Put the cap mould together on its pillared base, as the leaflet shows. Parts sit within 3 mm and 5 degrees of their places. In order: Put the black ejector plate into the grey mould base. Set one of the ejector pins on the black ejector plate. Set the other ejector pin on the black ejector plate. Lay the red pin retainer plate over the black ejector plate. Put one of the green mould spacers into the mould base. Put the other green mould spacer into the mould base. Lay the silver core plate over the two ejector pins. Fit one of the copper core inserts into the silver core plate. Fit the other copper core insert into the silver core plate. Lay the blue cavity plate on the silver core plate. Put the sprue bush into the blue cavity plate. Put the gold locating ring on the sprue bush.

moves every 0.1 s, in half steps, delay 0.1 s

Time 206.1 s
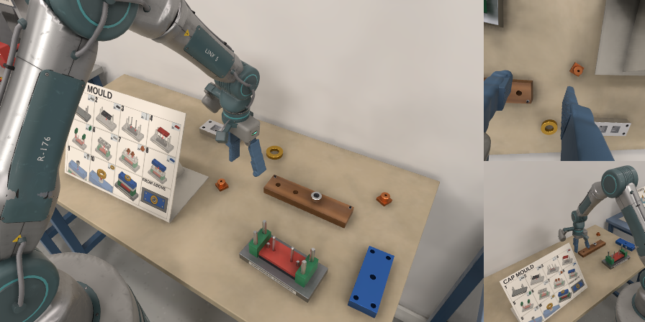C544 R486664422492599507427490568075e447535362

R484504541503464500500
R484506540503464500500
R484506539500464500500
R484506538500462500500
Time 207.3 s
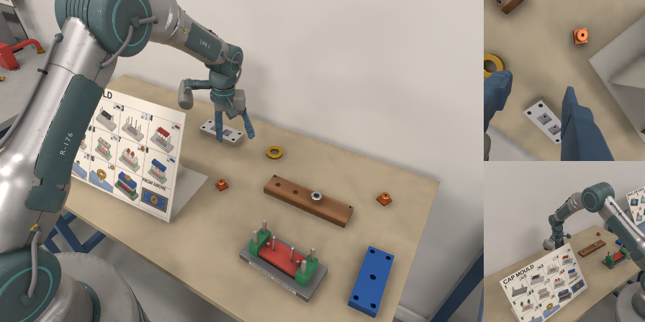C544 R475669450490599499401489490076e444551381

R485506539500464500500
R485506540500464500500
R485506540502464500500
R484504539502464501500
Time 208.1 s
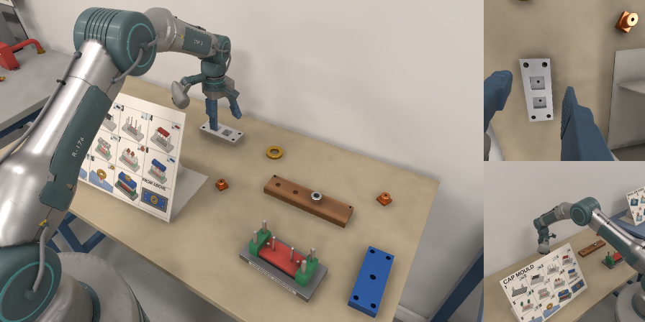C544 R468673469492599493423489438075e441566393

R488520529501466498500
R491526519500472500500
R496524510500482500500
R499510501503492500500
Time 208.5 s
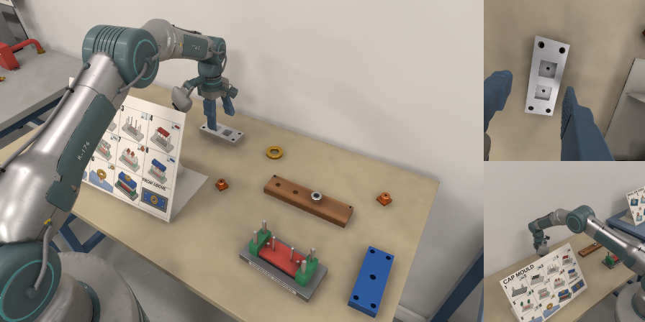C544 R466679475493599491439489421075e439576398

R497498497503498500500
R499494496
hold
R503504495
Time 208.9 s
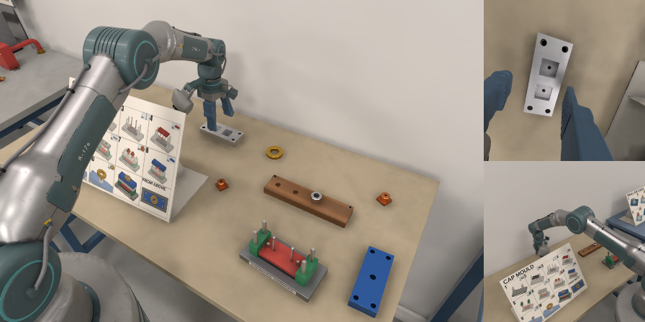C544 R466679475494599492441490420075e439576398

R508512491
R510524490
R505536493
R502536496500498500500
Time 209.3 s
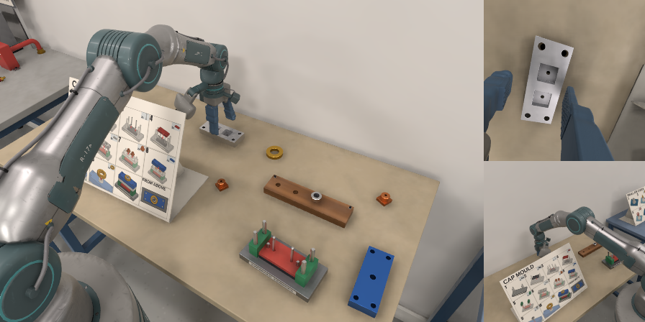C544 R468684474494599492441489420075e440578399

R500528497
R502516499
R502506499
R503500500
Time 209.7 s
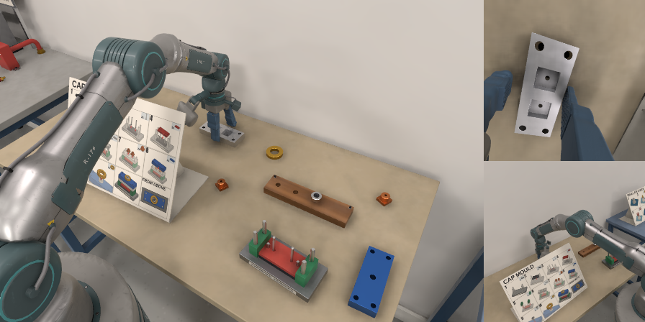C544 R468690474494599491442489419075e441582400

hold
hold
R500498497500500500460
R500498497500500500460
R500496497502500499460
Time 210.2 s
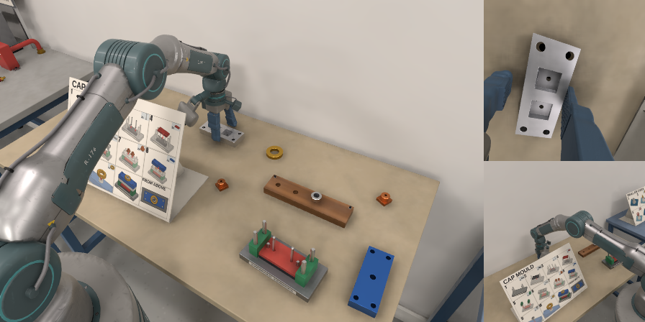C544 R468690475493599491442489419075e441584400

R500496497502500499460
R500496497500500500490
R499496496500500500490
R499496496502500499490
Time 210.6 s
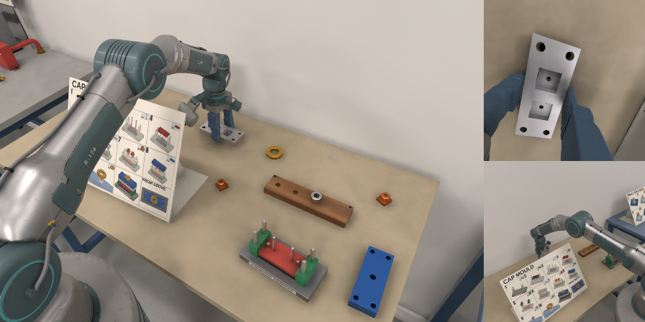C544 R468690475494599491442489419058e441584400

hold
hold
hold
hold
R500486497500502500500
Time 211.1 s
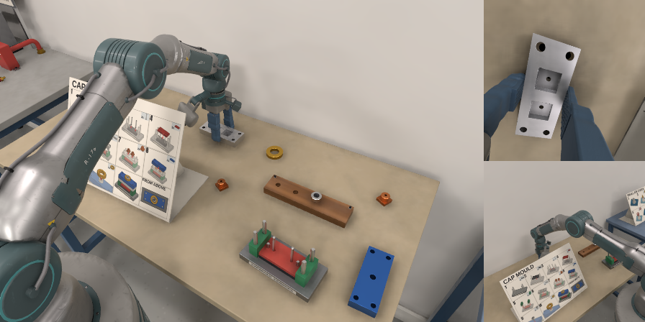C544 R468690474494599492442489419058e441583400

R501476494500506500500
R506464485502518499500
R511460470502532499500
R516458458500538500500
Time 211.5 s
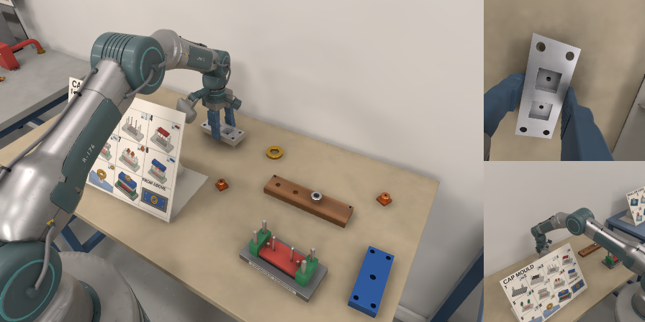C544 R469686473493599492434490426058e441580399

R520466453500538500500
R520476452500538500500
R520480450500538500500
R518480448500536500500
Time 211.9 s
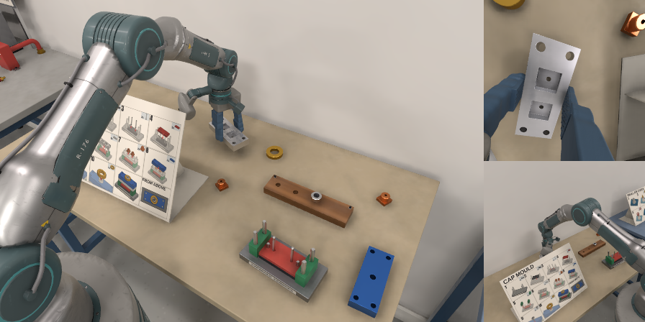C544 R473681463491599494415489449058e444568393

R521480448501536498500
R520480450501538498500
R520480450500538500500
R519480449500538500500
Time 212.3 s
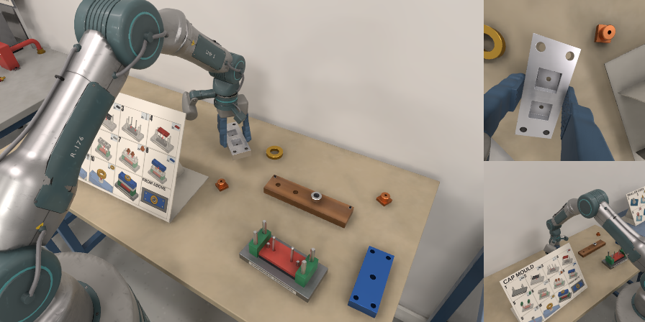C544 R478677452490599497404489475058e446559386

R521482449500538500500
R520480450500538498500
R521480450500538498500
R519480451500536500500
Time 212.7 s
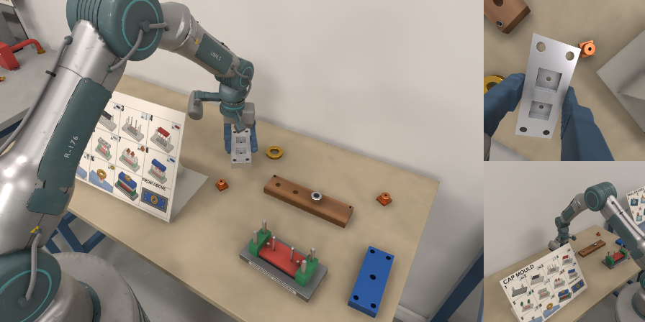C544 R482675442490599501401489504058e449551379

R519482449500536500500
R520482449500538498500
R521482448499538498500
R520480450500538500500
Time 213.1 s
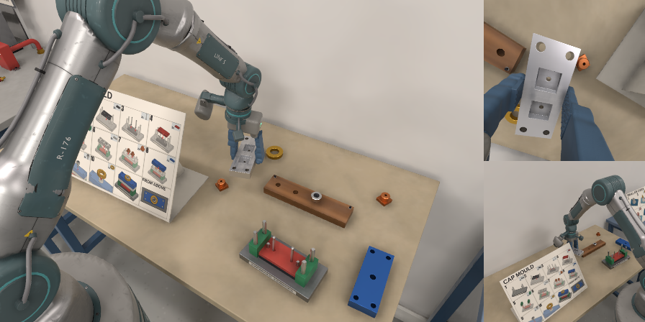C544 R486672431490599504406489533058e450545372

R522480451500538500500
R520482450499538498500
R519482449499536498500
R520482450499536498500
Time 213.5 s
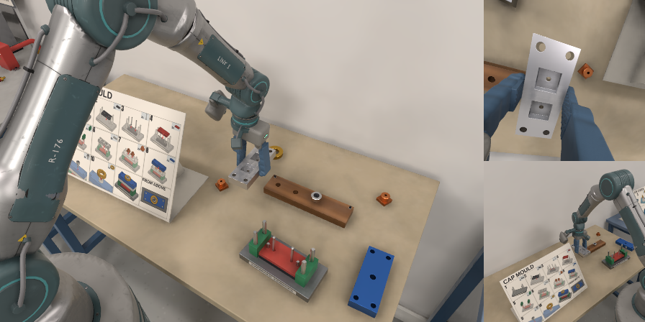C544 R491669420491599507420489558058e451540364

R520482450499538498500
R521482450499538499500
R520482449500538500500
R519482450500536500500
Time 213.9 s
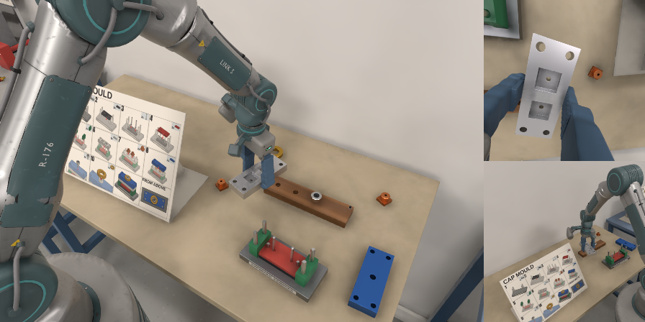C544 R496666410493599509440489579058e452535357

R520482449498536499500
R521480452498538499500
R519482452498538499500
R520482450498538499500
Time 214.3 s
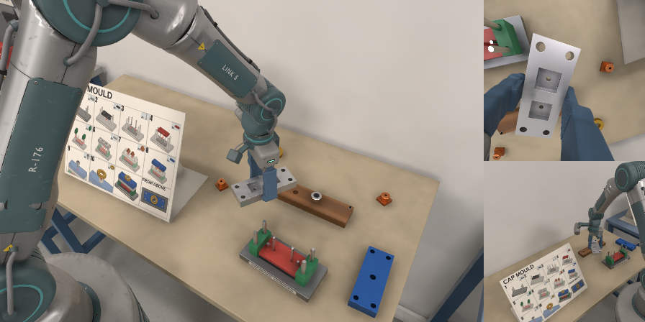C544 R501663399496599511465489593058e452531350

R520482449498538499500
R520482451498538500500
R518482450498536498500
R520482451498536498500
